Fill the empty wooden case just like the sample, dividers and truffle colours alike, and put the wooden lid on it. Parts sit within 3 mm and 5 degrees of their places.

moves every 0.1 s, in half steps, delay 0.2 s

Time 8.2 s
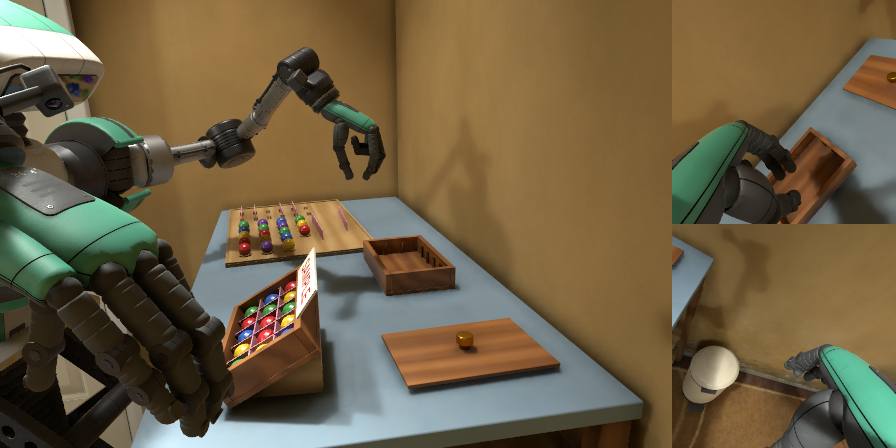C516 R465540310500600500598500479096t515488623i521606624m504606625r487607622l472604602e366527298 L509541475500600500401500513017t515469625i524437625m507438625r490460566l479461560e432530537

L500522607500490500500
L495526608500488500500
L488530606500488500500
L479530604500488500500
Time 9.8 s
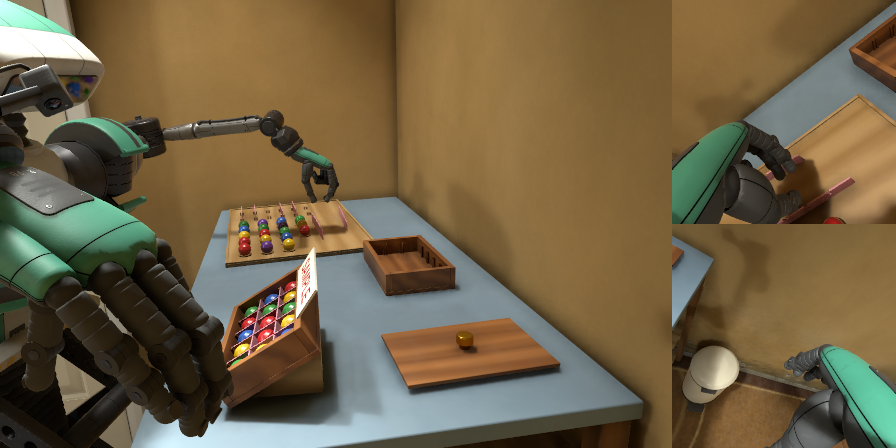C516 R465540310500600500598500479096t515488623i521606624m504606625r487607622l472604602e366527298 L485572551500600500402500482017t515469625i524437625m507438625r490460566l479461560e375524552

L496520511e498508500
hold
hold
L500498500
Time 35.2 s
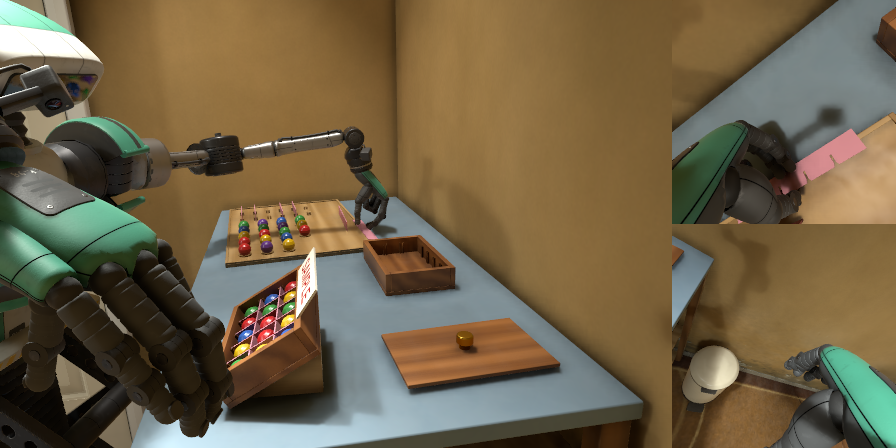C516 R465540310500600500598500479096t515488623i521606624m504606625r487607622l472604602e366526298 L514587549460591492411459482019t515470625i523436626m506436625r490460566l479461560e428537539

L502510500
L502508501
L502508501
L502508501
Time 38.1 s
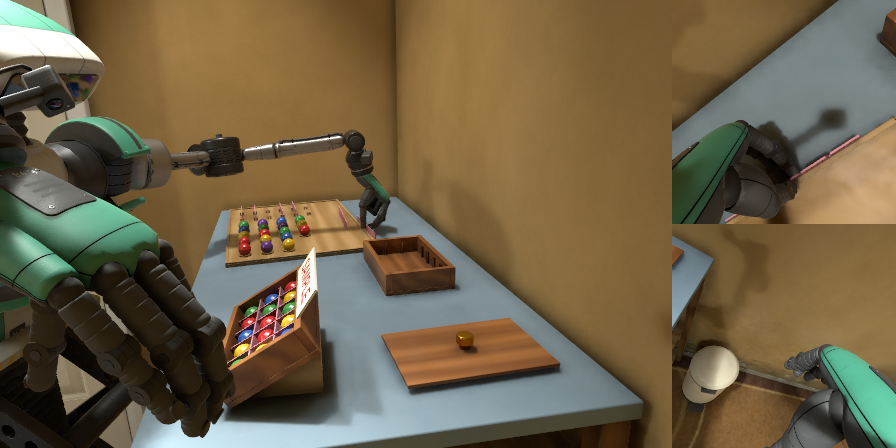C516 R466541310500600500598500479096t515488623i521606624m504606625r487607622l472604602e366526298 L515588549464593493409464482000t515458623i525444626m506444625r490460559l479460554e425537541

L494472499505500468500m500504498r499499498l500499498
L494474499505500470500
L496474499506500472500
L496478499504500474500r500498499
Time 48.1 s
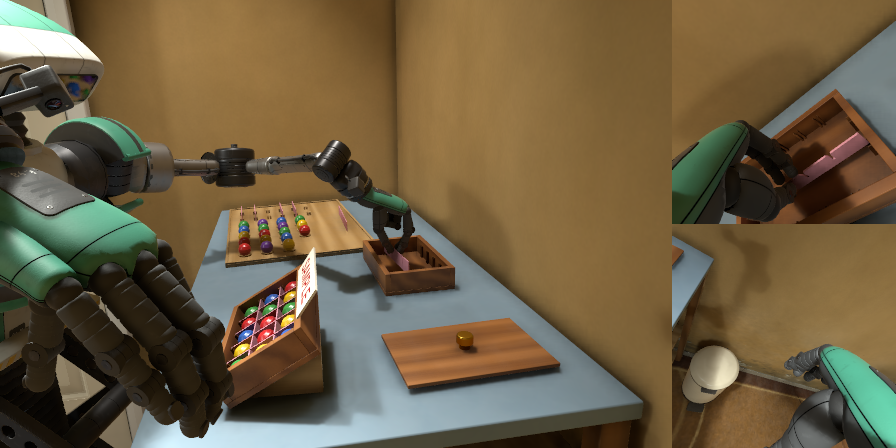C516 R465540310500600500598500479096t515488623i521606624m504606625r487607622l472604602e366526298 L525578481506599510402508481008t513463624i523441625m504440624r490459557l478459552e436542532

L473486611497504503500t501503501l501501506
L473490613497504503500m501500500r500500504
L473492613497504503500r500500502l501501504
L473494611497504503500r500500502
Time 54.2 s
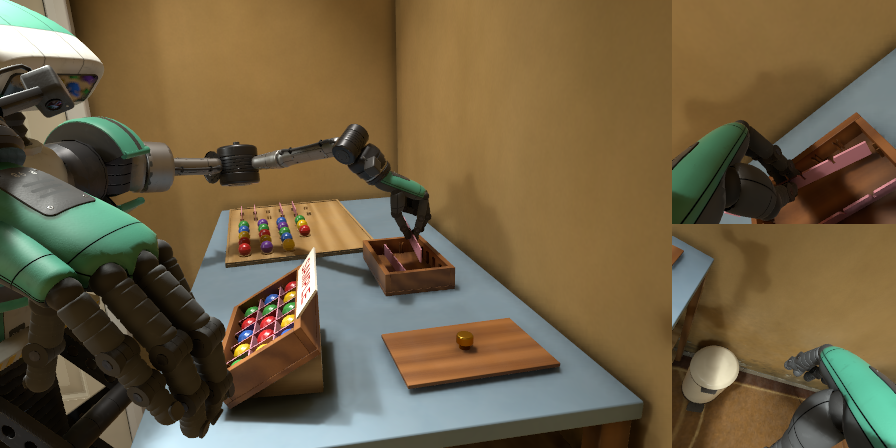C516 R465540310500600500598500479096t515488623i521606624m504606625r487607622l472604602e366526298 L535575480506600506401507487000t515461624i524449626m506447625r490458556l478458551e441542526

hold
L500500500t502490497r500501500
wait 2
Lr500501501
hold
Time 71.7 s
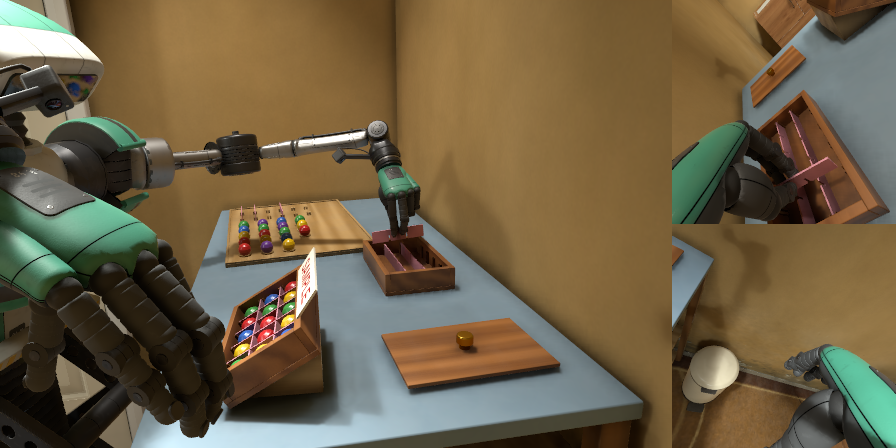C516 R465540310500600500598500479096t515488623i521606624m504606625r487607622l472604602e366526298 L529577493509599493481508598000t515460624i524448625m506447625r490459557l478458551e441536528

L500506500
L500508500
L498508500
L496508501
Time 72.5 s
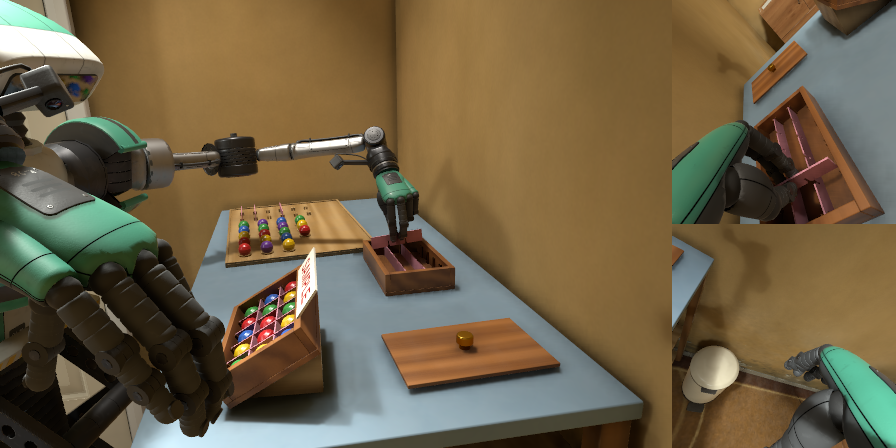C516 R465540310500600500598500479096t515488623i521606624m504606625r487607622l472604602e366526298 L528579493510599493480509598000t515460624i524448625m506447625r490459557l478458551e439537529

L500504500e502494500
L502506500499500502500
L502508501499500506500
L502510500500500508500
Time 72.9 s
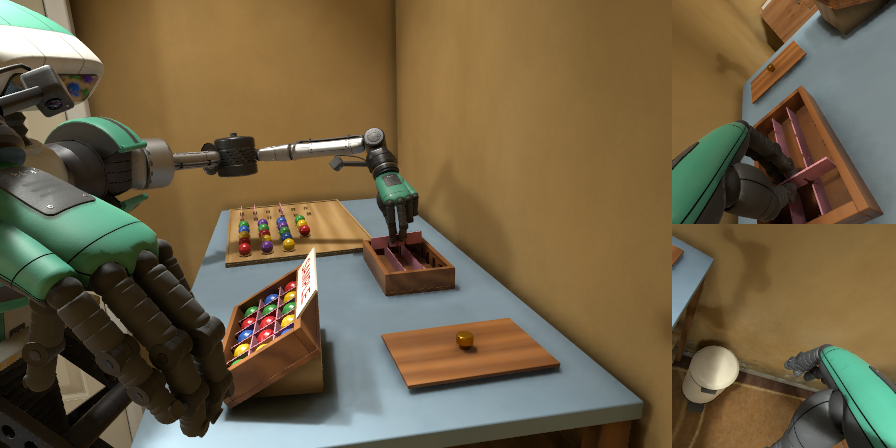C516 R465540310500600500598500479096t515488623i521606624m504606625r487607622l472604602e366526298 L528580493509599493480509597000t514461624i524448625m506447625r490459557l478458551e439536529

L502510500500500508500
L502512501500500508500
L502512501499500506500
L500512502
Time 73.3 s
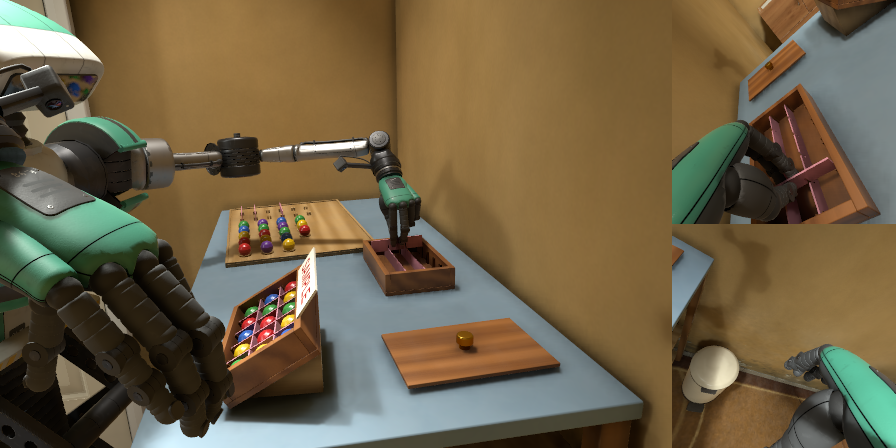C516 R465540310500600500598500479096t515488623i521606624m504606625r487607622l472604602e366526298 L528583493504600492479509597000t514461624i524448625m506447625r490459557l478458551e442537526

L500510500
L500510500
L500510500
L500510500
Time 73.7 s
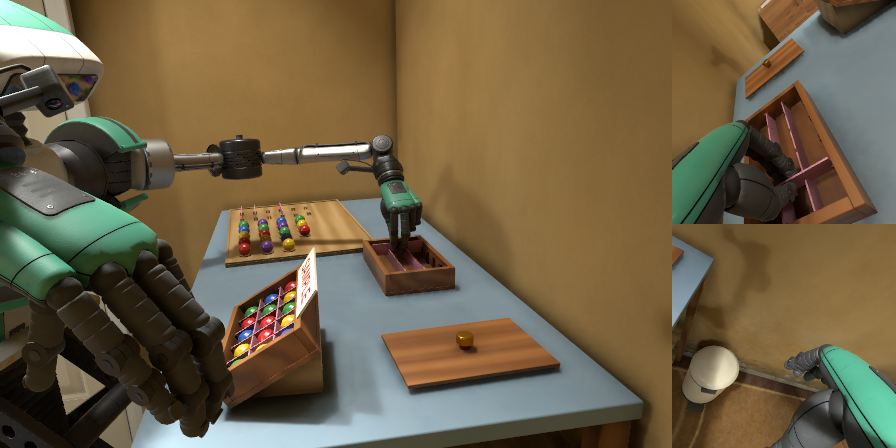C516 R465540310500600500598500479096t515488623i521606624m504606625r487607622l472604602e366526298 L528585493502600492479508597000t514461624i524448625m506447625r490459557l478458551e443538525

L500510500
L500510500
L500508500
L500504500
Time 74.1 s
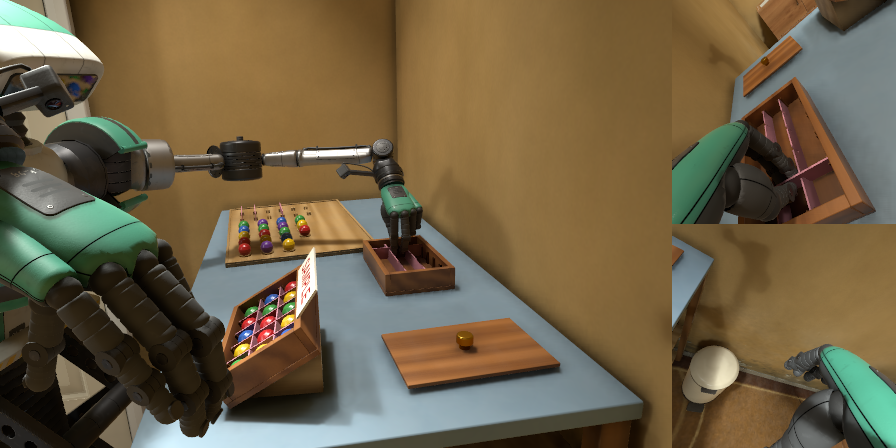C516 R465540310500600500598500479096t515488623i521606624m504606625r487607622l472604602e366526298 L528587493502600492479508597000t514461624i524448625m506447625r490459557l478458551e443538525

hold
L498500500
hold
hold
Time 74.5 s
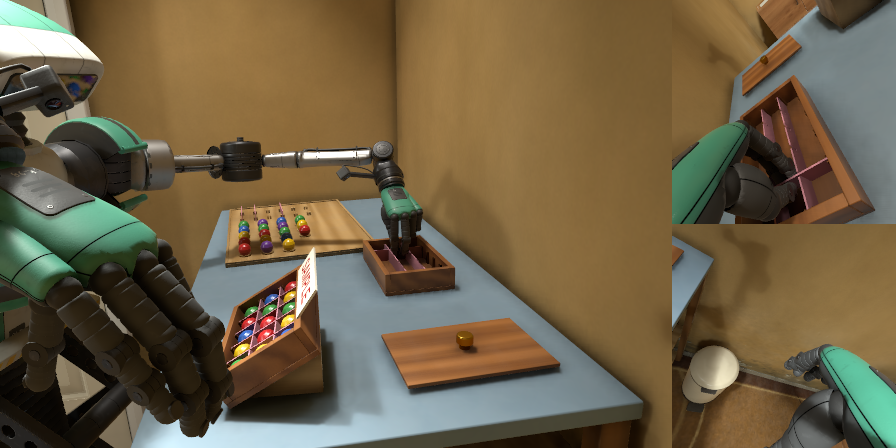C516 R465540310500600500598500479096t515488623i521606624m504606625r487607622l472604602e366526298 L528588493502600492479508597000t514461624i524448625m506447625r490459557l478458551e443539525

hold
Lt501495498i499503499m500502499r500501500
L500498502t500499500i500501500m500501500r500501500
L500494502t500501500i500499500m500499500r500499500
L500490500t500501500i500498500m500498500r500499500
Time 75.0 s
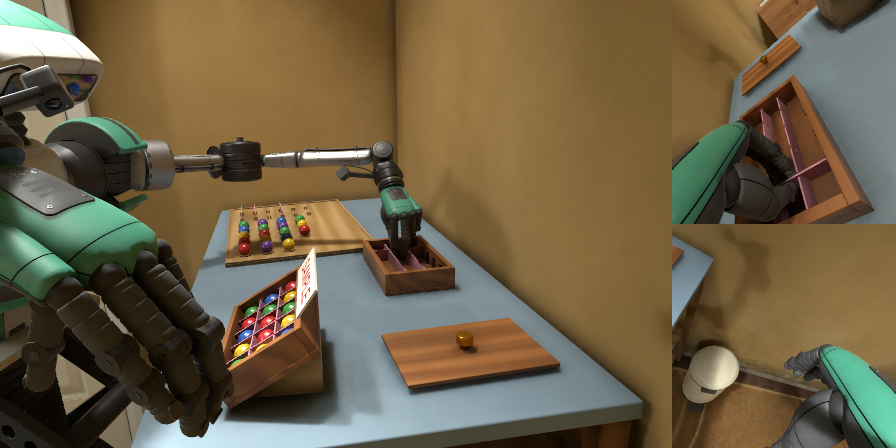C516 R465540310500600500598500479096t515488623i521606624m504606625r487607622l472604602e366526298 L528588493502600492479508597000t514461624i524448626m506446625r490460557l478458551e443539525

L500478500t500502500i500498500m500498500
L497464503500498500500t500503500i500497500m500497500
L487448515500490500500t500506500i500491500m500494500r500500502l500501502
L475444535500480502500m500494500r500500504l500501503
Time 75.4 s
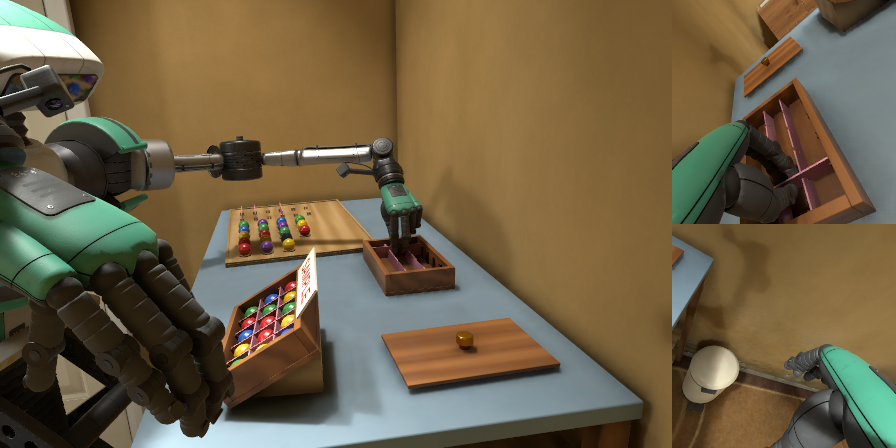C516 R465540310500600500598500479096t515488623i521606624m504606625r487607622l472604602e366526298 L528584493502600492479508597004t514463624i524446626m506444625r490459557l478458551e443537525

L459458563500470502500t501504500r500501503l501502506
L445476583500466502500r500501506l501501503
L438488593499464502500
L436490595499462502500r500500504l500500502
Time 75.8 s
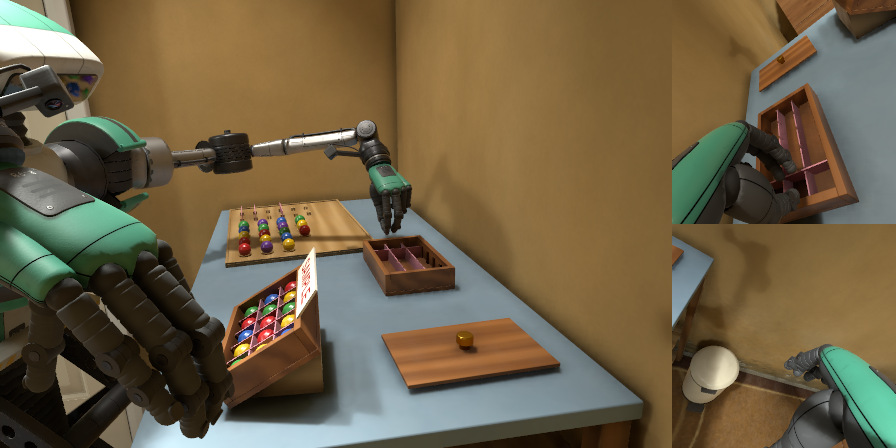C516 R465540310500600500598500480096t515488623i521606624m504606625r487607622l472604602e366526298 L521576504503600493461507592016t515468624i524437626m506438625r490460561l478460556e430535538

L438492595501462504500l500500503
L438492595501464504500m501499501r500499502l500500502
L438494593501464504500l500500502
L436494595500462502500m500499500r500500501
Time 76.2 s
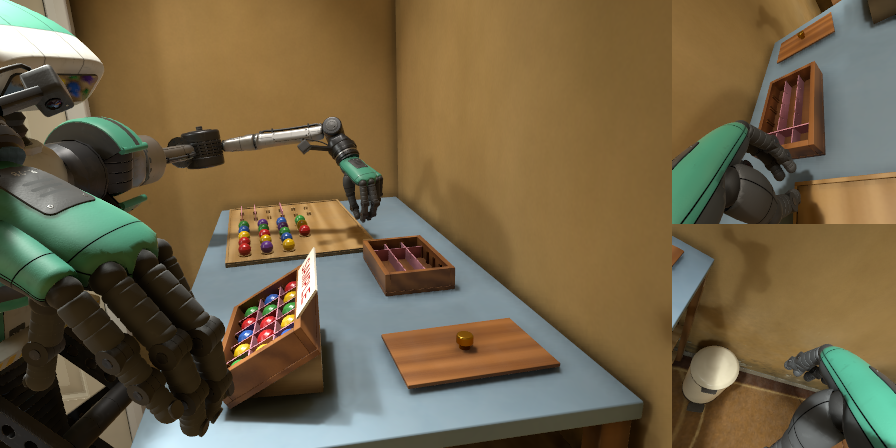C516 R465540310500600500598500479096t515488623i521606624m504606625r487607622l472604602e366526298 L508574523503600494438506578016t515469624i524437626m506438625r490460565l478460558e411532548

L436496595500462502500e412490521
L436496595500464502500l501501501e419494513
L438500595501464504500e426496507
L438502595501462504500
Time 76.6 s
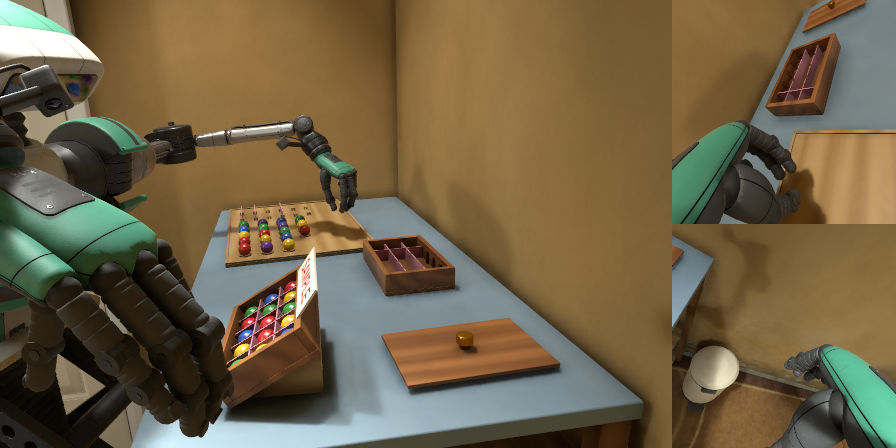C516 R465541310500600500598500479096t515488623i521606624m504606625r487607622l472604602e366527298 L495573543503600496420505559017t515469624i524437626m506437625r490460566l478460559e393529552

L438504595501462504500
L436504595500464502500
L436506595502464501500
L438506595502462501500
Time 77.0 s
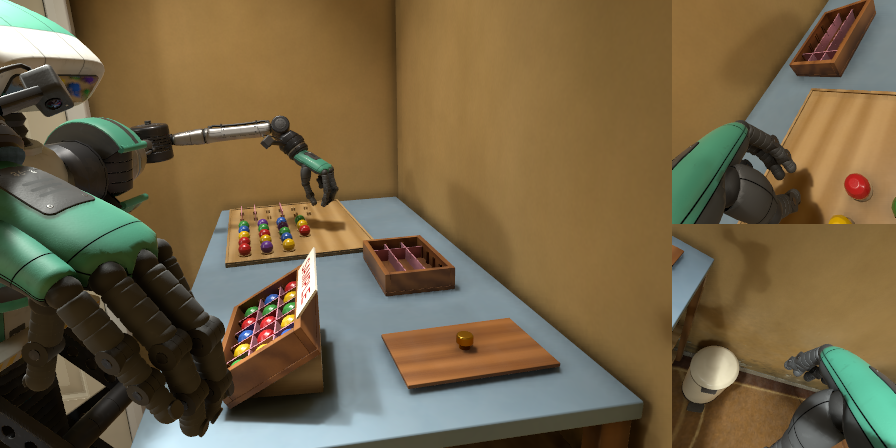C516 R465540310500600500598500479096t515488623i521606624m504606625r487607622l472604602e366527298 L480574564502600497406503533017t515469624i524437626m506437625r490460567l479461560e379527552

L438508595501462504500
L438510595501464504500
L438512595501464504500
L440514592502464501500
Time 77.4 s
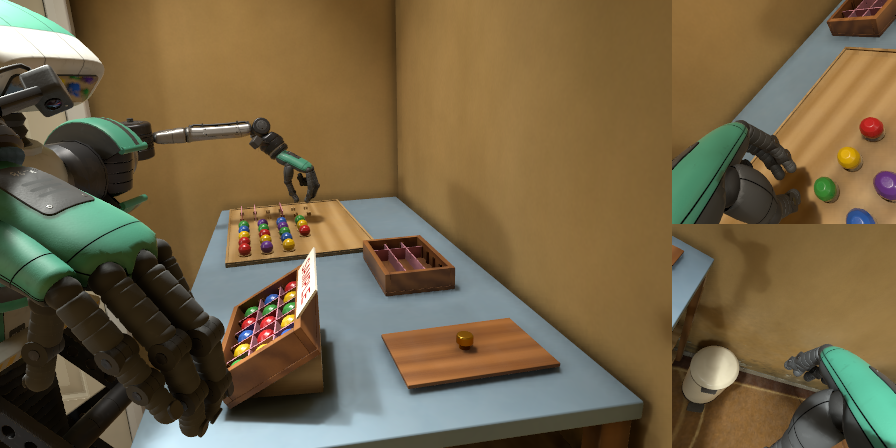C516 R465540310500600500598500479096t515488623i521606624m504606625r487607622l472604602e366527298 L469575581501600498401501511017t515469624i524437626m506437625r490460567l479461560e369525551

L442516587502464501500
L448516578502468501500
L460516559500478502500
L474514539500488502500
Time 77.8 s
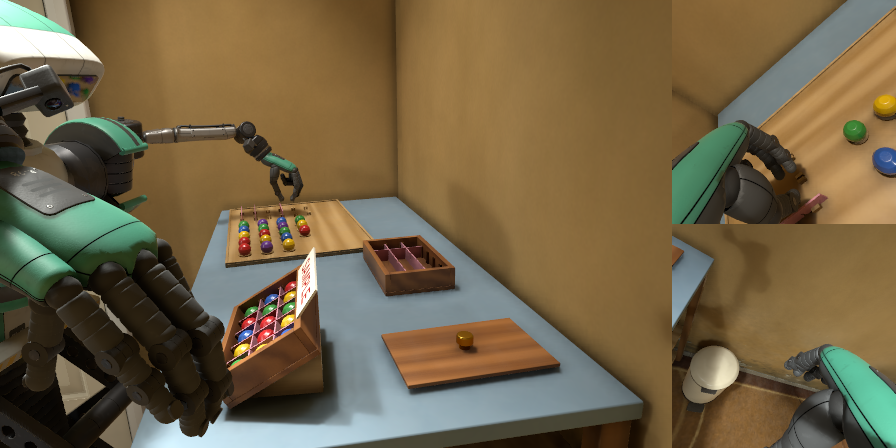C516 R465540310500600500598500479096t515488623i521606624m504606625r487607622l472604602e366527298 L457578599500600499401500486017t515469624i524437626m506437625r490460567l479461560e365524549

L488508519
L497502507502498500500
hold
hold
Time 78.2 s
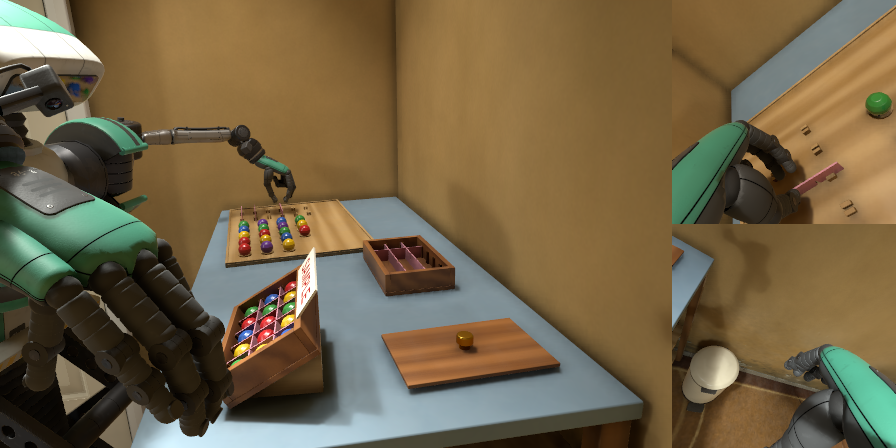C516 R465540310500600500598500479096t515488623i521606624m504606625r487607622l472604602e366527298 L454580604500600499402500481017t515469624i524437626m506437625r490460567l479461560e365525549

L500514498
L500528498500502500500
L500536498
L500530498
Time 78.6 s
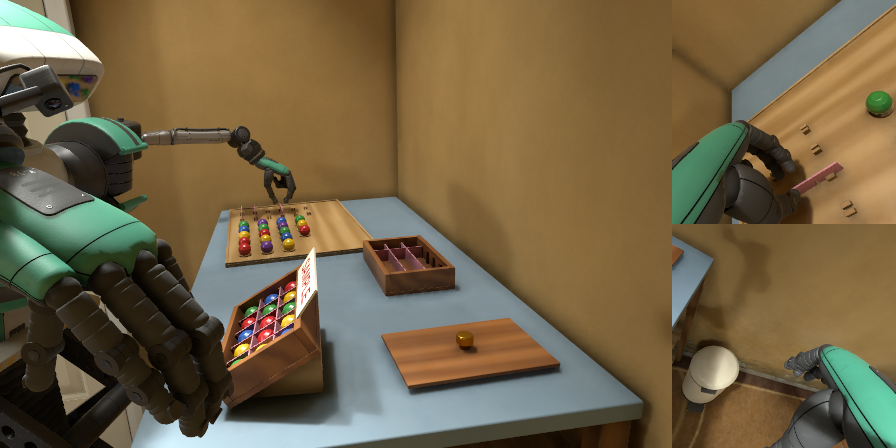C516 R465540310500600500598500479096t515488623i521606624m504606625r487607622l472604602e366527298 L454583604500600500402500481017t515469624i524437626m506437625r490460567l479461560e365526549

L500518498
hold
hold
hold
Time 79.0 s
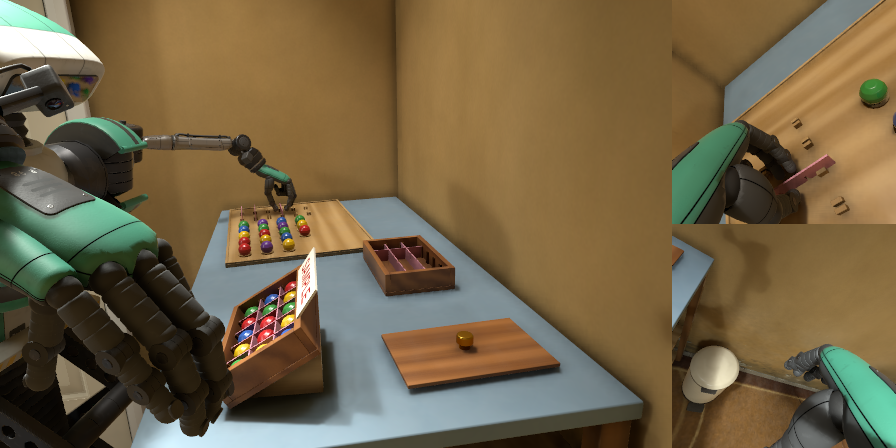C516 R465540310500600500598500479096t515488623i521606624m504606625r487607622l472604602e366527298 L454587604500600500402500481017t515469624i524437626m506437625r490460567l479461560e365527550

Lt500497501i500506500m500505500
hold
L498500500t500496500i500506500
Lt500495500i500506500m500505500
Lt500495500i500506500m500505500
Lt500495500i500506500m500505500
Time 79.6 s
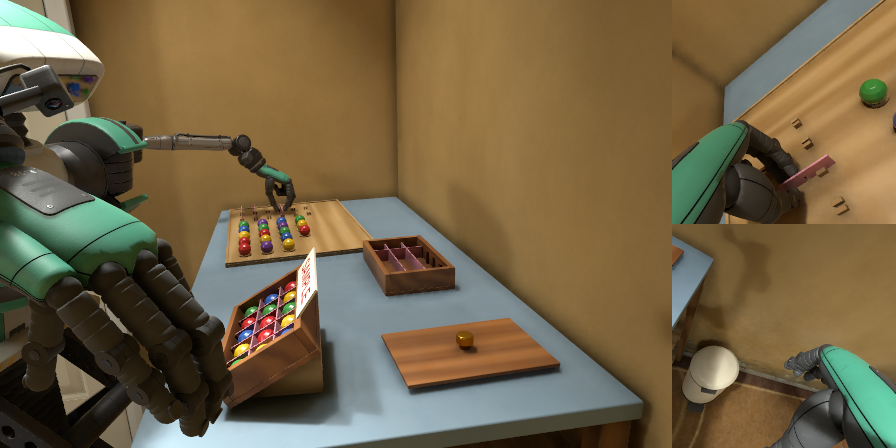C516 R465540310500600500598500479096t515488623i521606624m504606625r487607622l472604602e366527298 L453587604500600500402500481008t515466624i524443626m506442625r490460567l479461560e365527550

Lt500495500i500502499m500505500
Lt500498499i499503499m501500500
Lt500494498i499505498m500501499r500500498l500500499
L500500500t501490496i498507497m500503497r500500497l500500497
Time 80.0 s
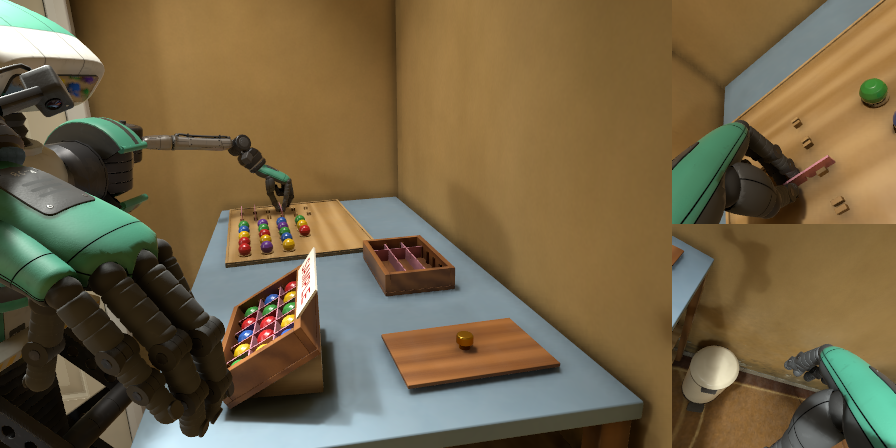C516 R465540310500600500598500479096t515488623i521606624m504606625r487607622l472604602e366527298 L453587604500600500402500481000t515462625i524447626m506447626r490460567l479461560e365527550

L500492500m499504497l501500497
L500476500t501490497i498507498m500504498r500500497
L500458498500502500500r500500497l501499497
L503444495500506500500
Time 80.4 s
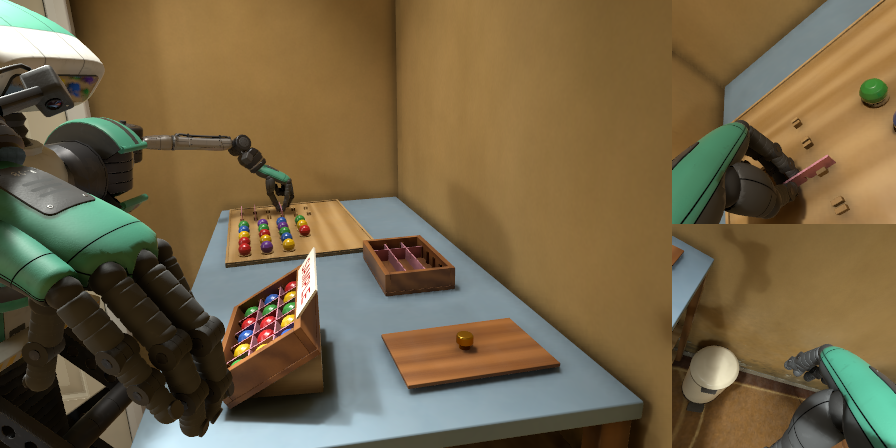C516 R465540310500600500598500479096t515488623i521606624m504606625r487607622l472604602e366527298 L454586604500600500402500481000t515460624i524448626m506447624r490460564l479461557e365526550

L513442476500516500500r500500497l500500498
L533448447500526498500r500500497l500500498
L549464421500534498500
L559478408500536498500r500499497l500499498
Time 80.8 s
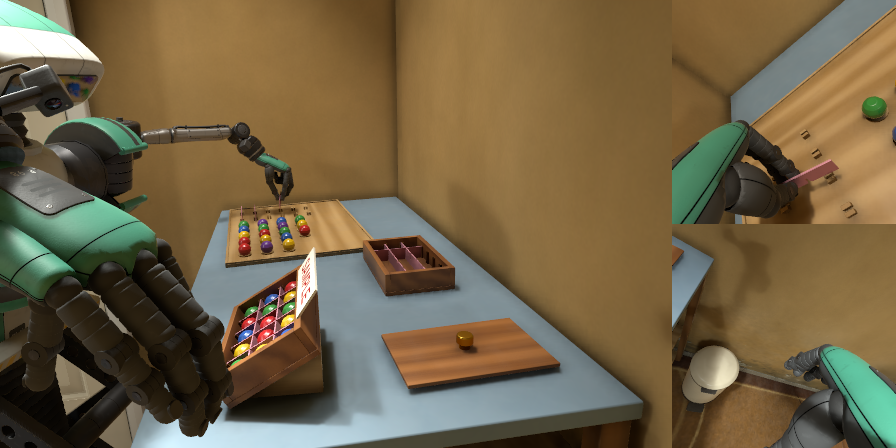C516 R465540310500600500598500479096t515488623i521606624m504606625r487607622l472604602e366527298 L455576601500600500401500489000t515460624i524449626m507447625r490460560l479460554e365525549

L560488404501538498500
L559490402501538496500
L561490401499538496500r500499499l500499499
L561490401500536498500
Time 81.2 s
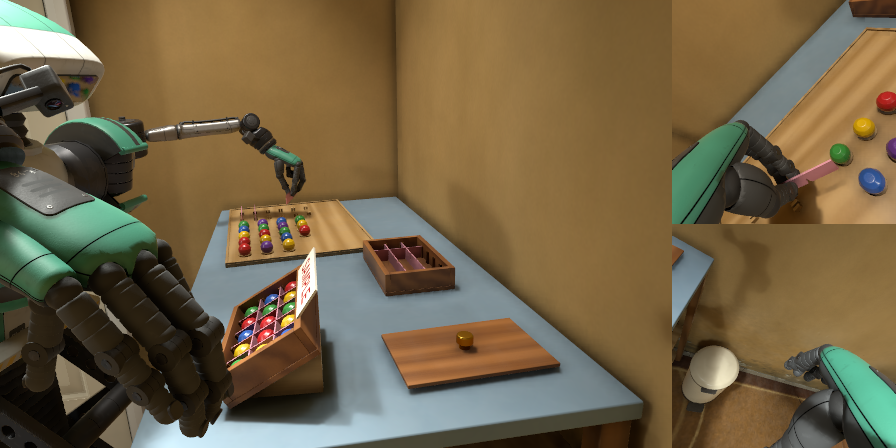C516 R465540310500600500598500479096t515488623i521606624m504606625r487607622l472604602e366527298 L469571580502600500402502518000t515460624i524449626m507447625r490459557l479460552e369525551

L562492403500536498500
L559494402500538498500r499499499
L561494401499538496500
L561496401499536496500
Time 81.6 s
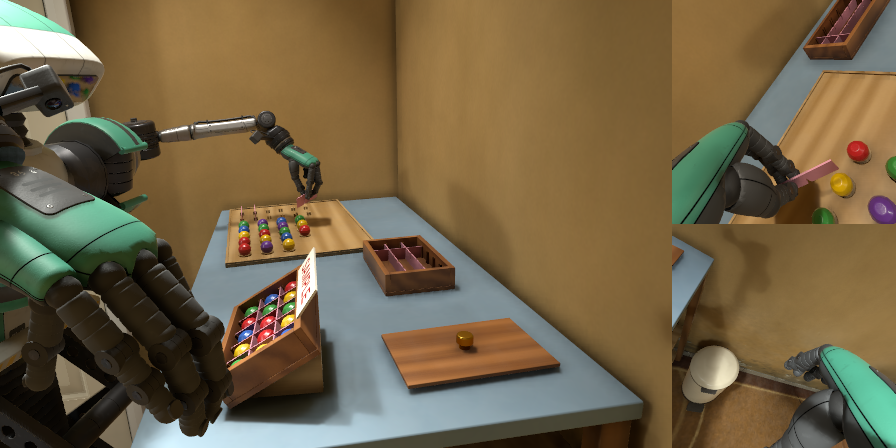C516 R465540310500600500598500479096t515488623i521606624m504606625r487607622l472604602e366527298 L480570562503600500408503539000t515460624i524449626m507447625r490459557l478459551e378527552

L562498403499536496500
L560500404501538498500
L561502401501538498500
L561502401499536496500
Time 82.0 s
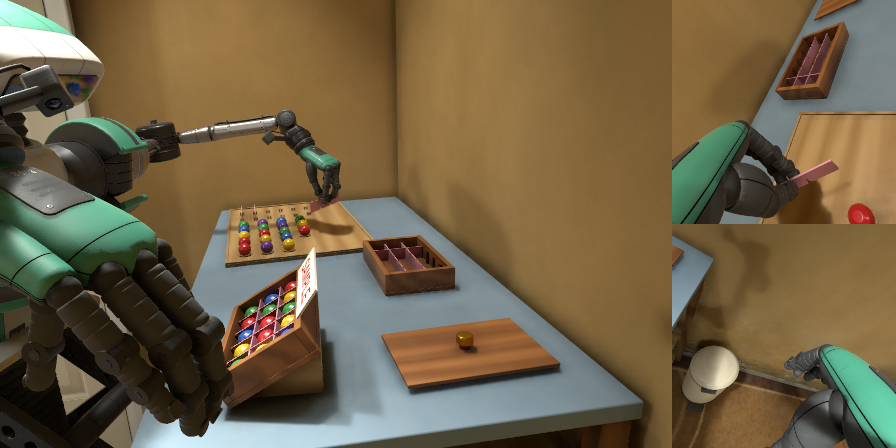C516 R465540310500600500598500479096t515488623i521606624m504606625r487607622l472604602e366527298 L493569543505600498422505562000t515460624i524449626m507447625r490458556l478459551e392529553

L561504401499536496500
L560506404499536496500
L561506401501538496500t502490496r500499499
L559508402501538496500e593508458
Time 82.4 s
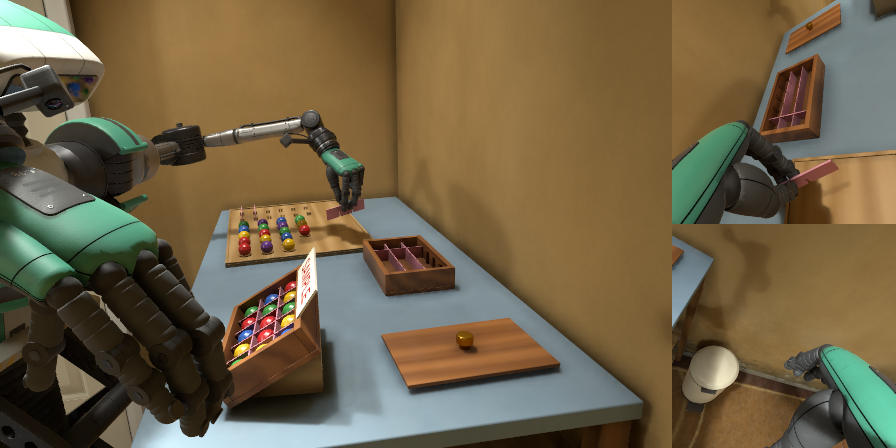C516 R465540310500600500598500479096t515488623i521606624m504606625r487607622l472604602e366527298 L505570523506600497441506580000t515460624i524449626m507447625r490458556l478459551e410532549

L561508401501536496500
L562508403501536496500
L558512406501536498500
L554512413500532498500
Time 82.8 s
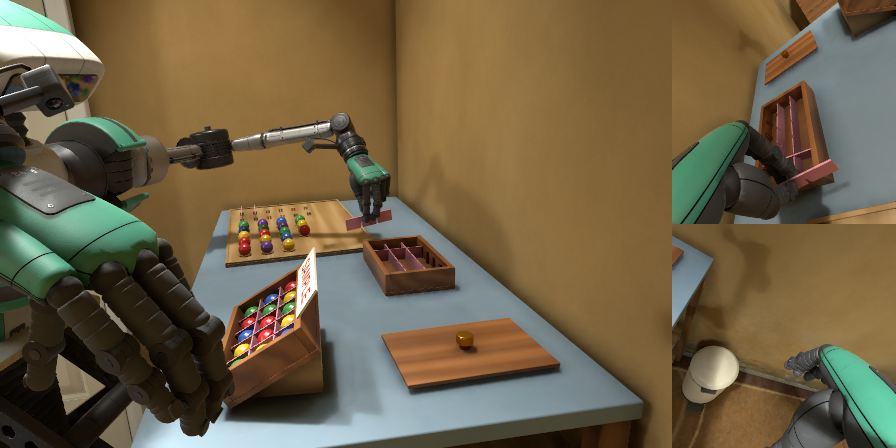C516 R465540310500600500598500479096t515488623i521606624m504606625r487607622l472604602e366526298 L518572503508600495464507593000t515460624i524449626m507447625r490457556l478459551e429534539

L545512428500526498500
L531512448500516498500
L517508469501508498500
L507502488
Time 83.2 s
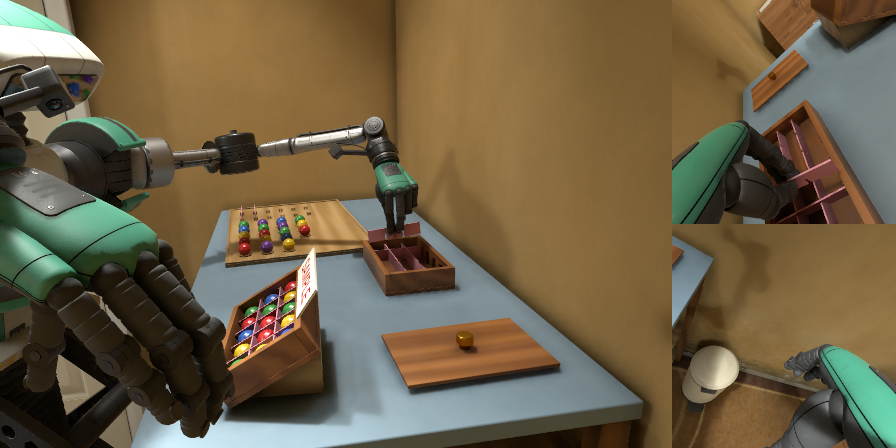C516 R465541310500600500598500479096t515488623i521606624m504606625r487607622l472604602e366527298 L528575486507600494485507599000t515460624i524449626m507447625r490457556l478459551e444535524

hold
L500498502500500498500
hold
L498500500
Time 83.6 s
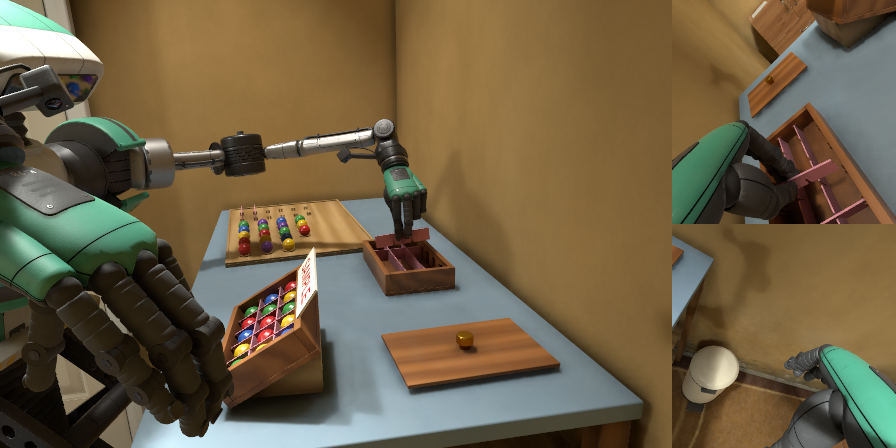C516 R465540310500600500598500479096t515488623i521606624m504606625r487607622l472604602e366526298 L530575484508600494487507599000t515460624i524449626m507447625r490457556l478459551e445535523

hold
hold
Lt503490497m499505498r500501501
hold
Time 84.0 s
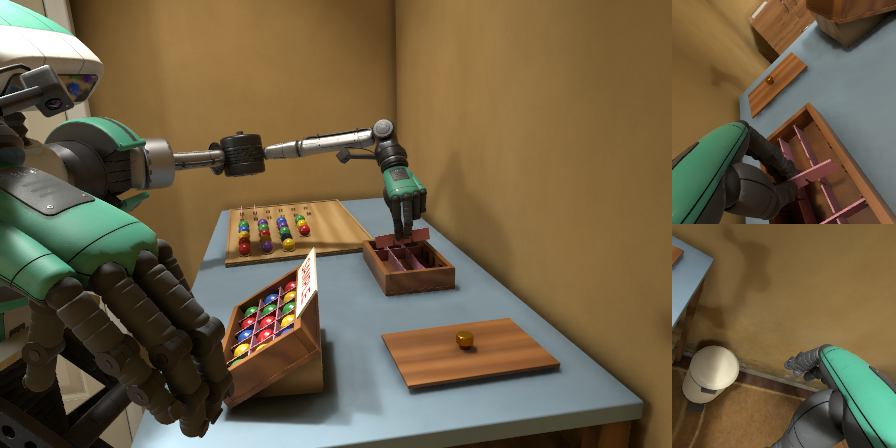C516 R465540310500600500598500479096t515488623i521606624m504606625r487607622l472604602e366527298 L530575484508599494487507599000t515460624i524449626m507447625r490457556l478459551e445535523

hold
Lr500501500
hold
hold
